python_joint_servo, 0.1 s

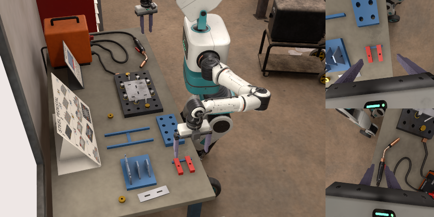R joints 116 77 -90 120 -71 109 -62, 338 -345 179, 0 0 -100, 95 33 0, 40. L joints 82 125 -75 111 98 -97 -92, 177 590 101, 0 -1 -100, -98 -18 0, 128. Torso joints 311. Base. Camera 401 1652 1308, -6 -75 -66, -100 7 2
right.servo_j([2.031, 1.339, -1.576, 2.101, -1.241, 1.895, -1.086])
right.gripper.move(0.040)
left.servo_j([1.432, 2.177, -1.305, 1.938, 1.706, -1.686, -1.607])
left.gripper.move(0.128)
torso.move(0.311)
base.move(0.000, 0.000, 0.000)

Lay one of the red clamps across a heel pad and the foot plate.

left.servo_j([1.431, 2.188, -1.337, 1.956, 1.689, -1.650, -1.605])
left.gripper.move(0.088)
